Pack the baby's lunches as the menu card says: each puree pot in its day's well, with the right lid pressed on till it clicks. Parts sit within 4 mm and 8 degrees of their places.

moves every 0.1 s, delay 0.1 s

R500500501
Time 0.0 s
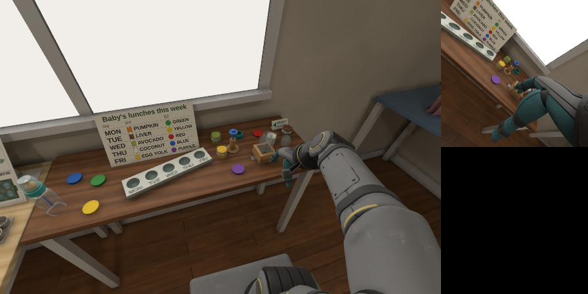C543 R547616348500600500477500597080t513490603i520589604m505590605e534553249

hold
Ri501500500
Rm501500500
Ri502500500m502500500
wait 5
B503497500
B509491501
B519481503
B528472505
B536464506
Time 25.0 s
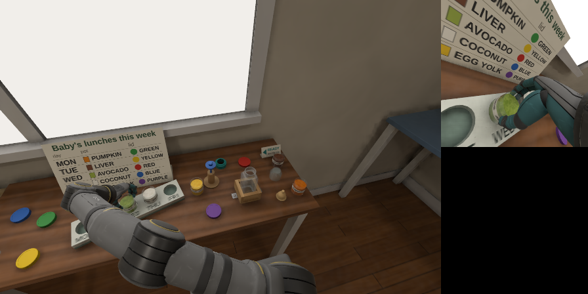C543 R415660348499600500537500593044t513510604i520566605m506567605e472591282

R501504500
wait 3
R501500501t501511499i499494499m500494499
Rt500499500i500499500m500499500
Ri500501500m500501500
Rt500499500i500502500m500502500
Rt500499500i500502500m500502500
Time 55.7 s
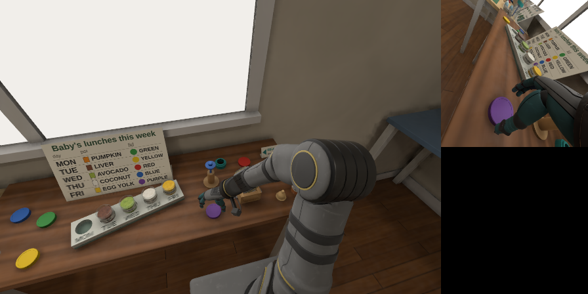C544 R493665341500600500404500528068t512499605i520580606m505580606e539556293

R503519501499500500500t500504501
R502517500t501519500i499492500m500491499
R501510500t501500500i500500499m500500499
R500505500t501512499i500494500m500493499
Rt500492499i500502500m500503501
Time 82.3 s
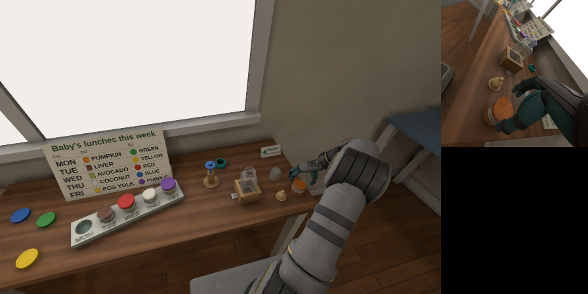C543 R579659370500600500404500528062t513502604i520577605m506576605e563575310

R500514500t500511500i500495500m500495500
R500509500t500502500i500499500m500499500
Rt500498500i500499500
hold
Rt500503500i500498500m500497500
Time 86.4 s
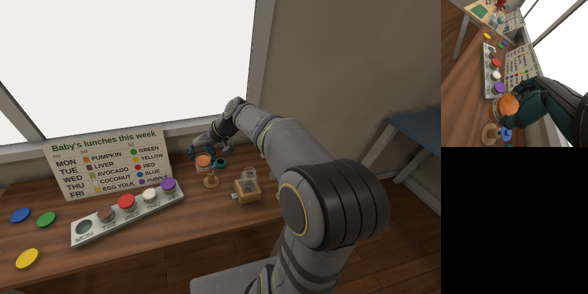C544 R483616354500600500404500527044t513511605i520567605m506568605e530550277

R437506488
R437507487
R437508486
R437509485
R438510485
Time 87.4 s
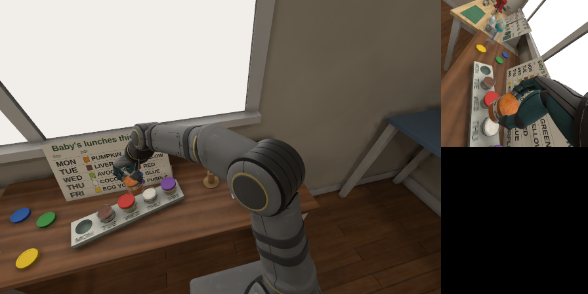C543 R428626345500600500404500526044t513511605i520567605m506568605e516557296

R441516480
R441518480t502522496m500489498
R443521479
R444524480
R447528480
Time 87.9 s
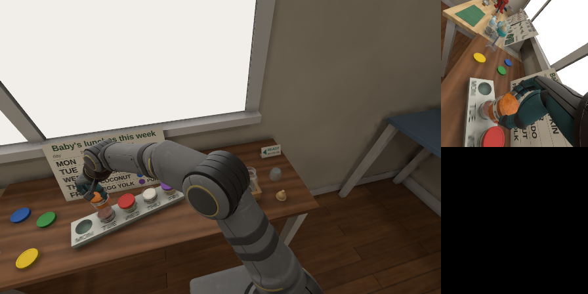C543 R402634336500600499404500526044t513511605i520567605m506568605e499567299

R450532481
R458537484
R467539488501501500500
R480534493
R491525497
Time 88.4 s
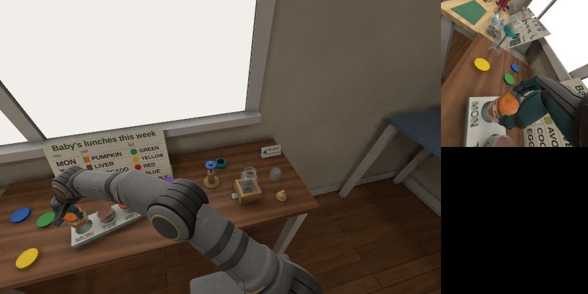C543 R382648328500600500404500527044t513511605i520567605m506568605e482584298

R498513500
hold
hold
R501500501
hold
hold
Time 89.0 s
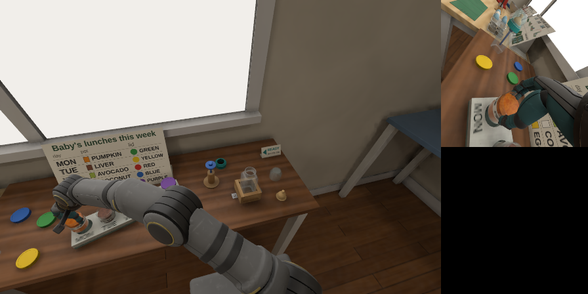C543 R381654327500600500404500527044t513511605i520567605m506568605e479588297

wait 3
R502499501
hold
R502498501
hold
hold
R501499500
hold
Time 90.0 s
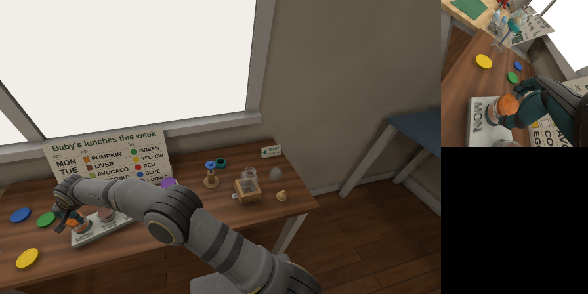C543 R381654327500600500404500527044t513511605i520567605m506568605e479588297

R502500501
R502500503
R502502503
R501503502
R501505501
R501505500
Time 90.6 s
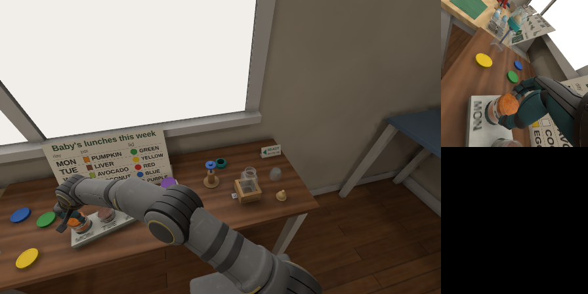C543 R381655328500600500404500527044t513511605i520567605m506568605e479588298

R501505500
R501505500
R501505500
R501505500
R501505500
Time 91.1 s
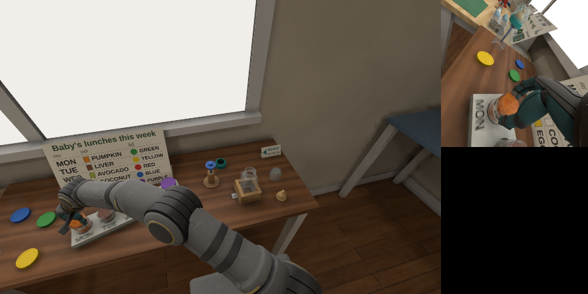C543 R381658328500600500404500527044t513511605i520567605m506568605e479589298

R501505501
R501505501
R501505501
R501505500
R501505500
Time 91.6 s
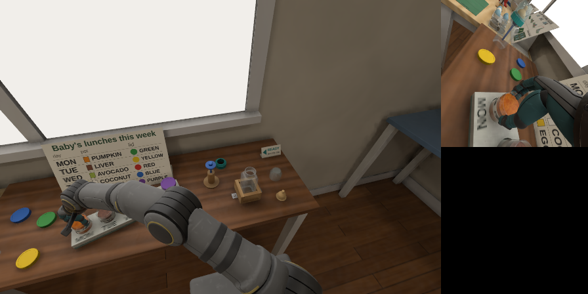C543 R381660328500600500404500527044t513511605i520567605m506568605e478590298

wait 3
Rt500511499i499495500m500495499
Rt500499500i500499500m500499500
Ri500501500m500501500
Rt500499500i500502500m500501500
Rt500499500i500502500m500502500
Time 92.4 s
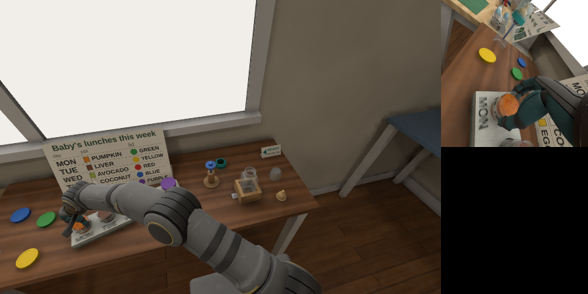C543 R381661328500600500404500527048t513509605i521569605m506569605e478591298

Rt500498500i500503500m500503500
Rt500496500i500504500m500505500
Rt500497500i500503500m500503500
Rm500501500
Ri499500500
R503493502t500494500i499506500m500505500
R506482506500501501500t500493500i500507500m500507500
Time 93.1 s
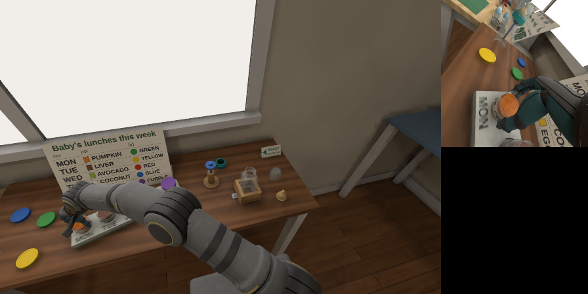C543 R381661328500600500404500527055t513505605i520573605m506574605e478591298

R514472515500502501500
R525467526499503500500i500502500
R536469535499503500500
R543473540499503500500
R547478541500502500500
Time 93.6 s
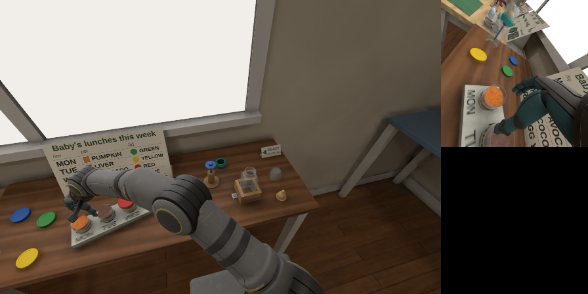C543 R388651336499600500405500530069t513498605i520580605m506580605e484583301

R549482540500502499500
R551485539
R553488538
R554491538500501500500
R554494537500502500500
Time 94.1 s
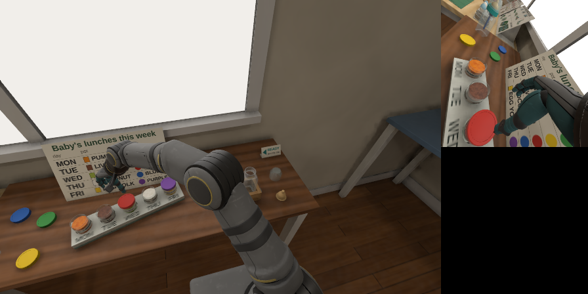C543 R409643353500600500405500532069t513498605i520580605m506580605e499573308

R554497536500503500500
R554500534499503500500
R548501529499503500500
R538502523500503500500
R525502514
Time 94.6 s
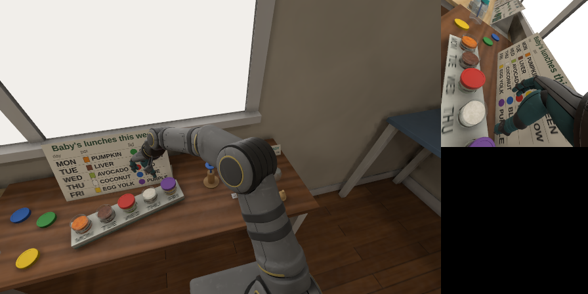C543 R432642368499600500407499536069t513498605i520580605m506580605e513569313

R513501507
hold
hold
hold
B500502500
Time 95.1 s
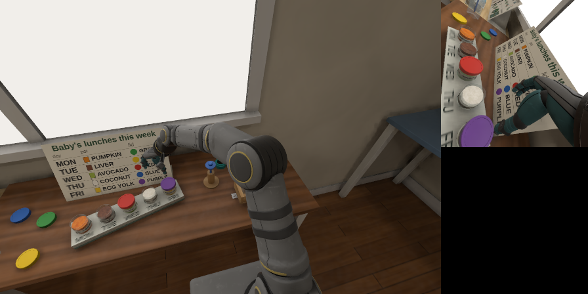C543 R438643372499600500407499538069t513498605i520580605m506580605e517569313

B499507500
B498516500
B497525500
B496534500
B494541500
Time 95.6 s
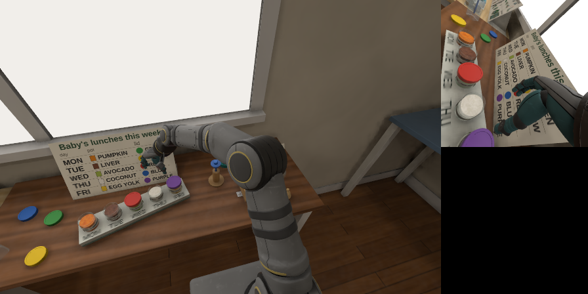C544 R437642369499600500408499539069t513498605i520580605m506580605e516568310

B493548499
B493554499
B492560500
B491565500
B491569499
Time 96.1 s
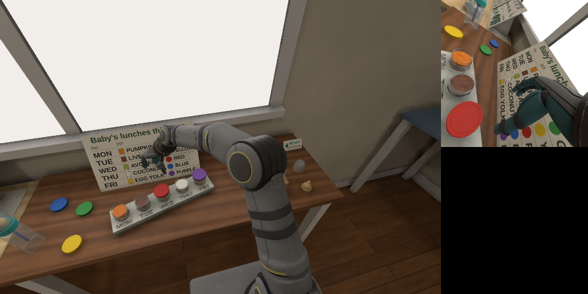C543 R436640369499600500408499539069t513498605i520580605m506580605e517566310

B491572499
B491573500
B490573500
B490572499
B491571499
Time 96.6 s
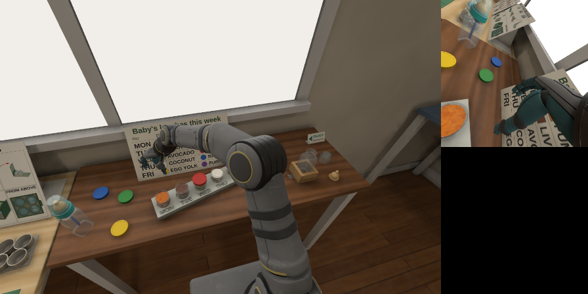C543 R434644372499600500408499538069t513498605i520580605m506580605e515570315

B491568499
B492564500
B492559500
B493554500
B494548499
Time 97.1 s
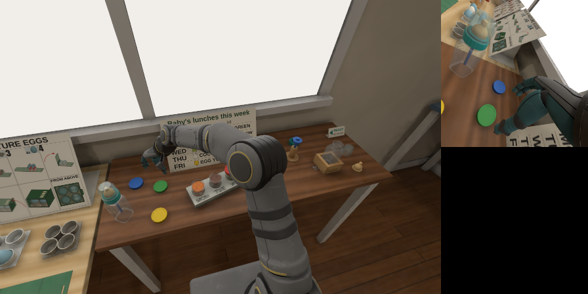C544 R431641367499600500408499539069t513498605i520580605m506580605e511567308

B495540499
B495532500
B496523500
B498515500
hold
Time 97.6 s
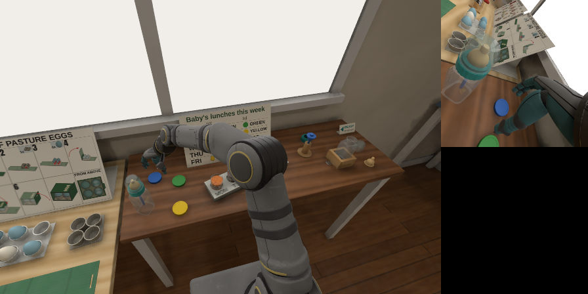C543 R437634371499600500407499538069t513498605i520580605m506580605e516559313

hold
hold
hold
hold
R505494503500499500500
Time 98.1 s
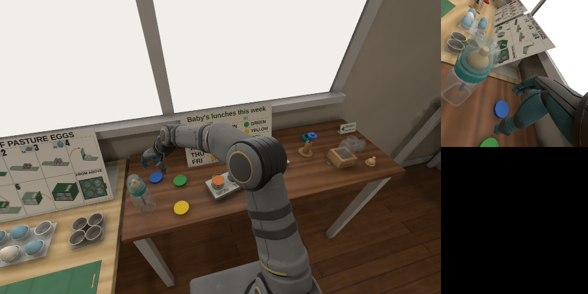C544 R441641365499600500408499539069t513498605i520580605m506580605e518566305

R511490507500498499500
R520497512500496499500
R526511516500494500500
R529529517500493500500
R529542516500494500500
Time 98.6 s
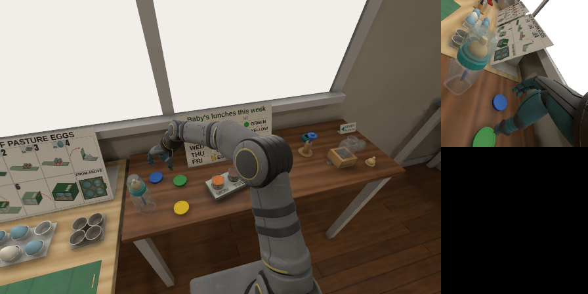C544 R447641369500600500406500534069t513498605i520580605m506580605e522567307

R526549513500496500500
R523549511500497500500
R516540507
R509528504
R504516502
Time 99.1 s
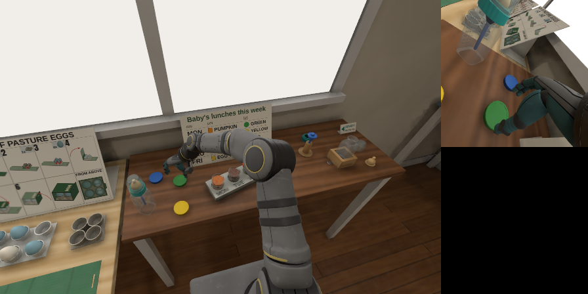C544 R457660373500600500404500528069t513498605i520580605m506580605e528576315

hold
R501502500
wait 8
R500500500
hold
hold
R502508499499499500500
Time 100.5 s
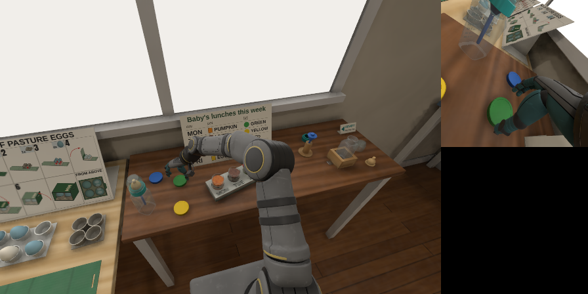C544 R457664374500600500404500528069t513498605i520580605m506580605e528578317

R504515499t500502500i500498500m500497500
R504519499t500504500m500498500
R503517500t500518501i499491501m500491500
R502511500t500502500i500499500m500499500
Rt500497500
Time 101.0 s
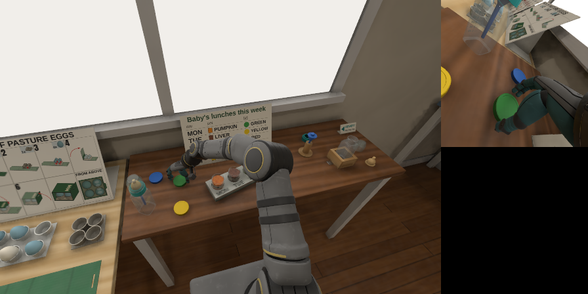C544 R458669373500600499404500527060t513504605i520577606m506577605e528581319

Rt500493499m500503500
Rt500499499i500499500m500497500
Rt500502500i500496500m500495500
Rt500504500i500496500
Rt500505500i500496500m500495500
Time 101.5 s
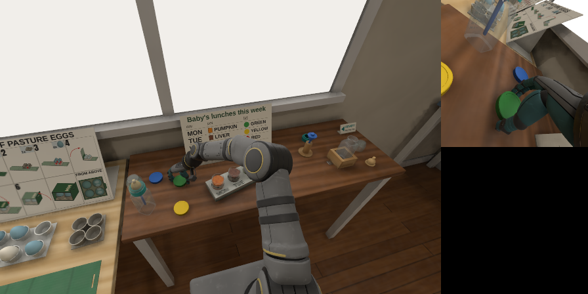C544 R459671373500600499404500527059t513503605i520575606m506575605e529582319

Ri500496500m500495500
Rt500499500i500496500m499500500
Rt499500500i500501500m500499500
Rt500518499i500494500m500492499
Rt502535493i499485498m500484496
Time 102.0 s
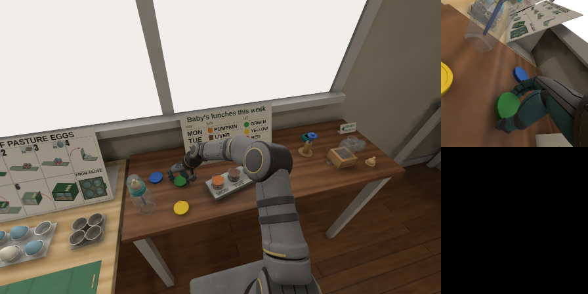C544 R459671373500600499404500527055t513504605i520571606m505572606e529582319

Rt504545486i498477496m499478493
hold
Rt504544485i498475495m500476493
hold
hold
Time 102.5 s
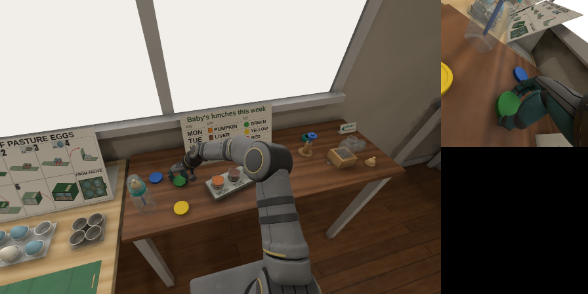C544 R459671373500600499404500527049t513509605i521571605m504571605e529582319

hold
hold
R505488500
R512475499501500500500
R524462498
R535457497
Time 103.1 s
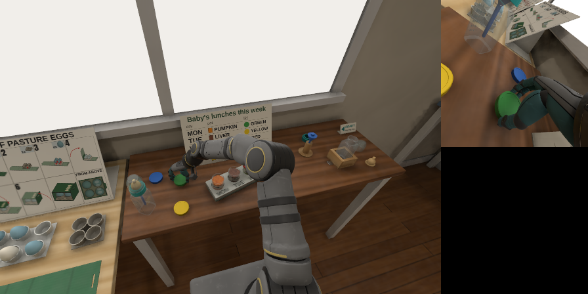C544 R460667373500600500404500528049t513508605i522570605m505571605e530580318

R544457496
R550460494
R555467491
R558475489
R558487486
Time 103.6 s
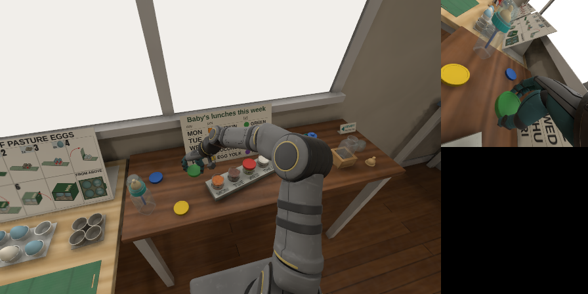C544 R478650371500600501404500528049t513508605i522570605m505571605e542567308

R554498484
R541508487499500500500
R526513492
R512511496
hold
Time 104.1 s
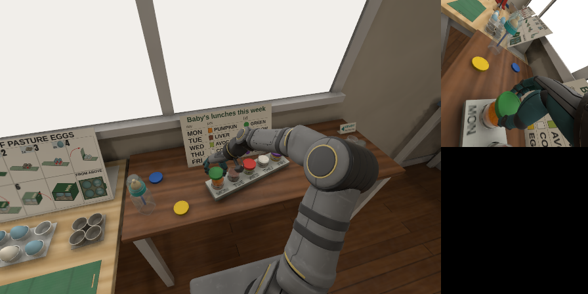C544 R498649365500600501404500528049t513508605i522570605m505571605e552563299

R501502499t505544485i496475495
hold
hold
hold
hold
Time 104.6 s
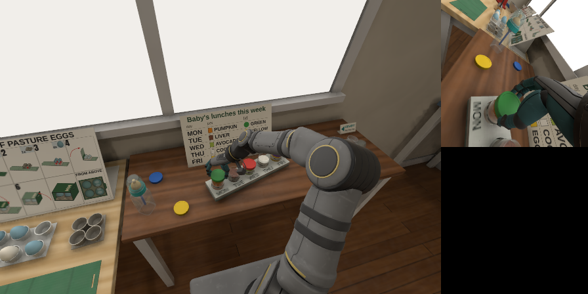C544 R500650365500600500404500528049t514508605i521570605m505571605e553563299

hold
hold
R500501501
R500502501
R500504501
R500505501
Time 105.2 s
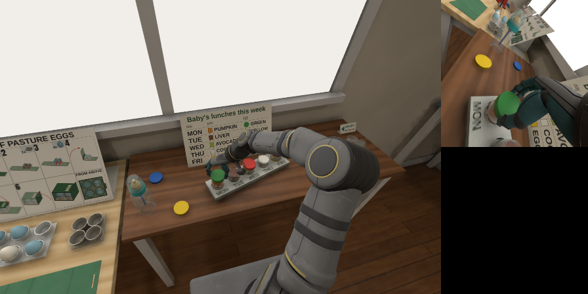C544 R500651365500600500404500528049t515508605i521570605m505570605e553564299

R500505501
R500505501
R500505500
R500506500
R500506500t502544485
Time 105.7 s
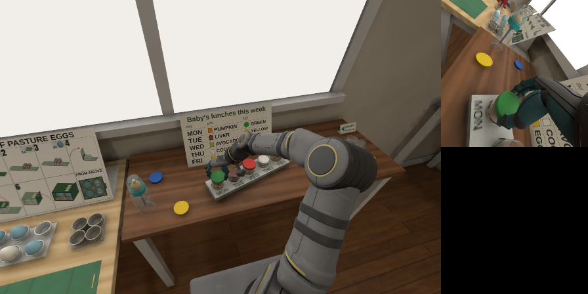C544 R499653365500600500404500528049t515508605i521570605m505570605e554565301

R500505500
R501504500
hold
hold
hold
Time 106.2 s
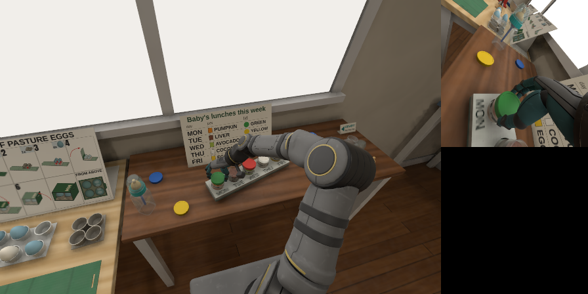C544 R500655365500600500404500528049t514508605i521570605m505570605e554566302

R500502500
R500505500
R500507500
R500508500
R500509500
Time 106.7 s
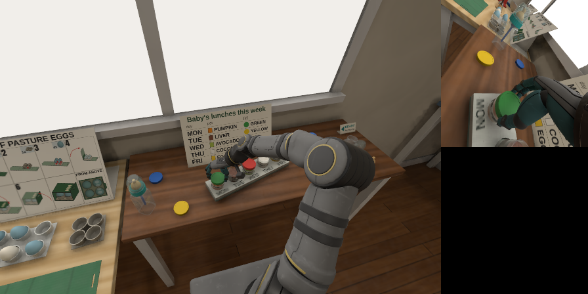C544 R499656365500600501404500528049t514508605i521570605m505570605e554566302

R500510500
R500511500t503545484i498477495
R501511501
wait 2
R500504500
R500500500500500500500t502535491i497483498m500483496
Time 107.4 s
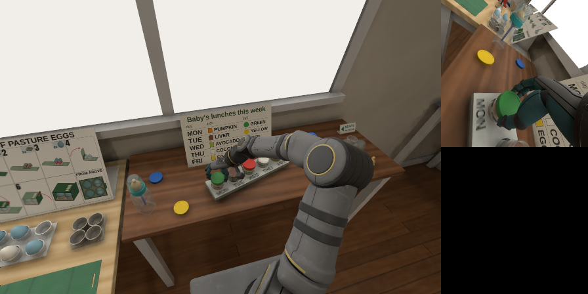C544 R495658369500600501404500527049t514508605i522570605m505570605e551568306

R500499500t500512499i499494500m500494499
Rt500499500i500501500m500501500
Rt500499500m500501500
Rt500499500i500501500m500501500
Rt500499500i500502500m500502500
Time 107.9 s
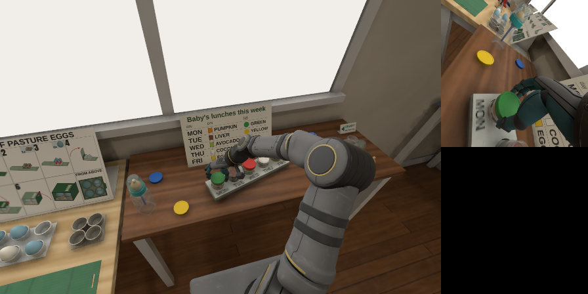C544 R499656365500600501404500528054t514505604i521572605m505572605e554566302

Rt500495499i500505500m500505500
Rt500493499i499508500m501510500
Rt499496500i499505500m501506500
Rt499500500i499501500m501501500
R499498500t499499500i499501500m500501500
R495491496t500499500m500500501
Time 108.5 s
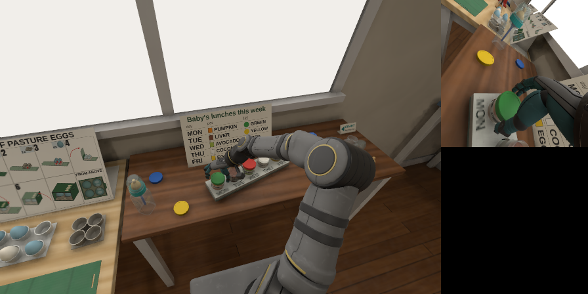C544 R499656365500600501404500528067t513499604i520579605m505580605e554566302

R489484490499501500500
R477483481
R466487473
R456497468
R452506468
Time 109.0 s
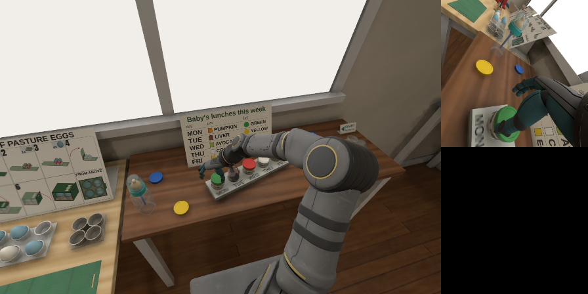C544 R492651360500600500404500529069t513498604i520580605m505580606e550561298

R450513469
R452517471500499500500
R455520473
R460523476
R472522482
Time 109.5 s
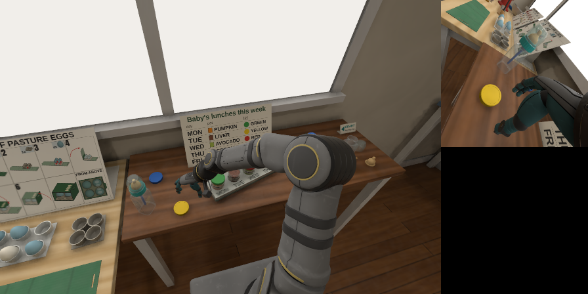C544 R471656346500600500404500528069t513498604i520580605m505580606e541560299

R483519489
R493512495
hold
hold
R500500500
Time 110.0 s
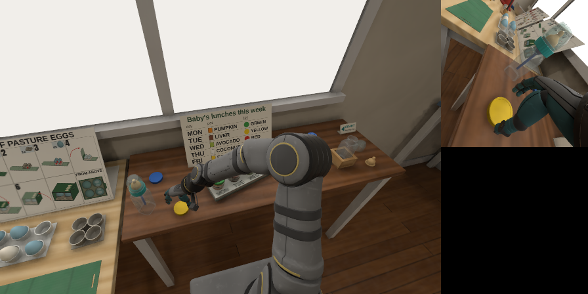C544 R463664341500600500404500528069t513498604i520580605m505580606e536563304

hold
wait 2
R503506500
R505513500t500503500i500498500m500498499
R505518500t500506501m500499500
R503518500t500502500m500498499
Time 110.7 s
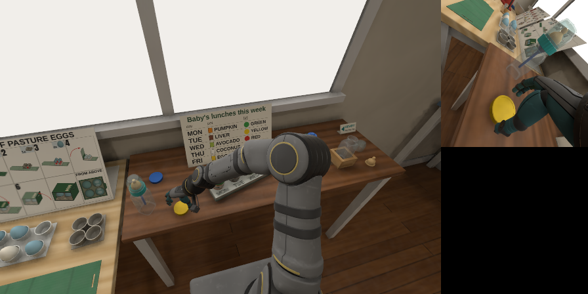C544 R464666341500600500404500528066t513500604i520579605m505579605e537564305

R501512500m500499500
hold
hold
Rt500504500i500496500m500497500
Rt500507500i500494500m500495500
Ri500494500m500495500
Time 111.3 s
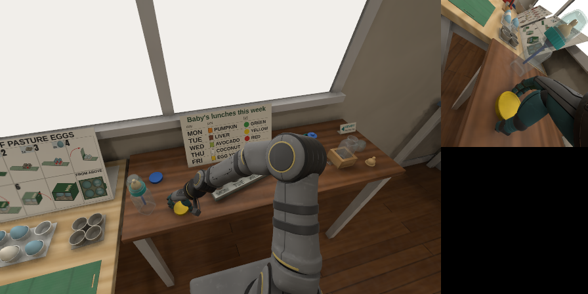C544 R465670341500600500404500528062t513502604i520577605m505577605e537567308

Rt499506500i500494500m500495500
Rt499501500i500499500m500499500
Rt501518499i500492500m500493499
Rt503535493i499484499m500485497
Rt504545485i498477496m499478494
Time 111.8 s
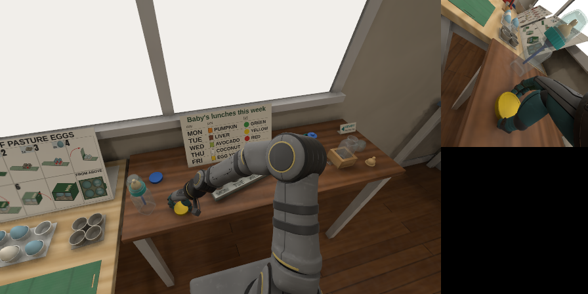C544 R465670341500600500404500528053t513507604i520572605m505573605e537567308

Rt504543485i498476496
Rt504544484i498474495m500477493
Rm500477494
hold
hold
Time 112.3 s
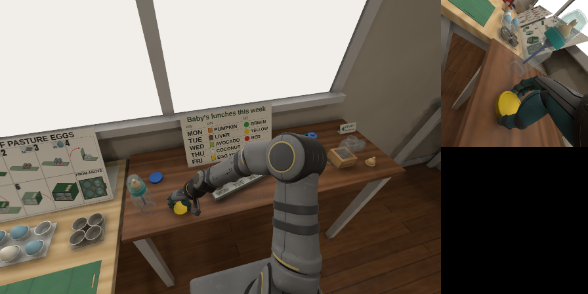C544 R465670341500600500404500528049t513510605i522572605m504572605e537567308

hold
R505490505500503500500
R510478511500506500500
R519467520500511500500
R525462527500515500500
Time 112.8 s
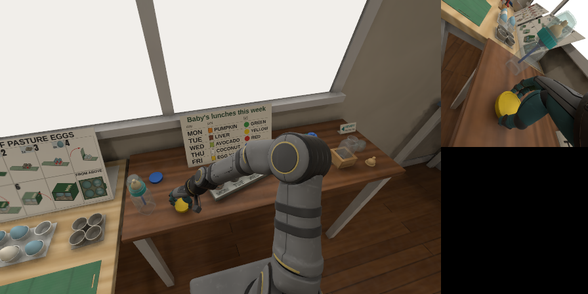C544 R467666343500600500405500532049t513510605i522572605m504572605e538565306

R531461532500517500500
R535462534500517500500
R540465534500516500500
R544469532500514500500
R548477530500511500500
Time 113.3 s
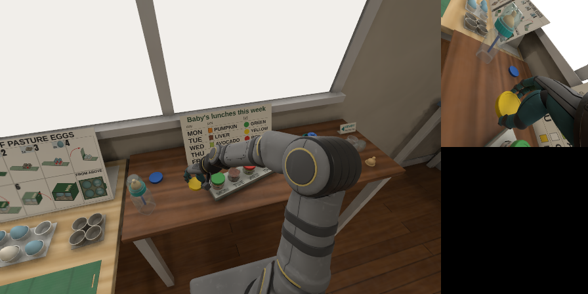C544 R481650357500600500416500554049t513510605i522572605m504572605e540557294

R552484529500508500500
R555493528499505500500
R557500526499504500500e517506504
R555507524500503499500
R550511521500503499500
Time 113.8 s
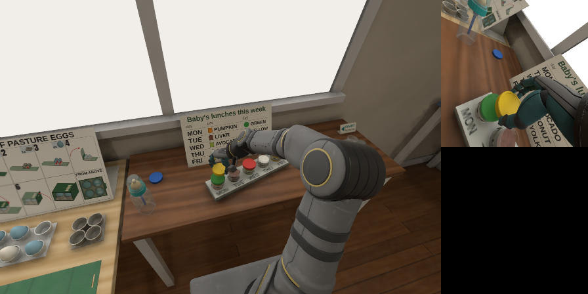C544 R504645369500600500422500563049t513510605i521572605m504572605e546556292

R537513515
R525513510500501500500t505543484i496474495m502476494
R512510505
R506505502
hold
